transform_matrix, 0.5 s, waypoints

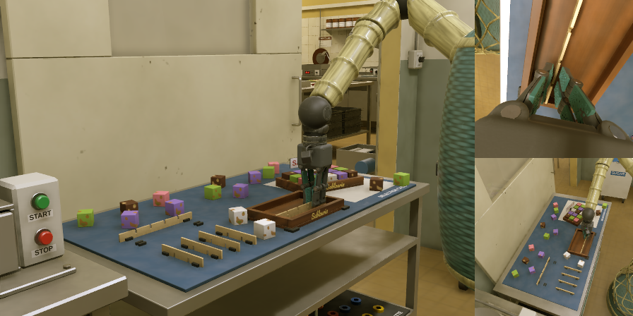R 546 -131 45, 0 0 -100, 99 -16 0, 15. Camera -27 1115 427, 54 -82 -19, -84 -55 -2
matrix: 0.161 0.987 -0.003 0.546 0.987 -0.161 0.000 -0.131 -0.001 -0.003 -1.000 0.045; gripper: 0.015

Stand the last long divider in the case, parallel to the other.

matrix: 0.161 0.987 -0.002 0.605 0.987 -0.161 0.000 -0.067 -0.001 -0.002 -1.000 0.081; gripper: 0.030
